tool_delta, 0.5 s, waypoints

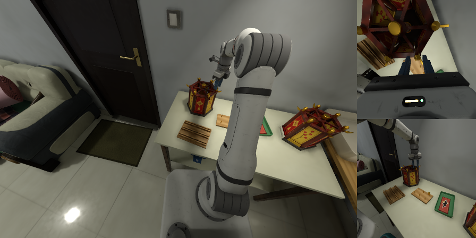R 254 478 647, 0 100 1, 70 -1 71, 32. Base. Camera 706, 0 79 62, 100 0 0

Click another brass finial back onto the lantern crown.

R500498492501499500468 B500500500
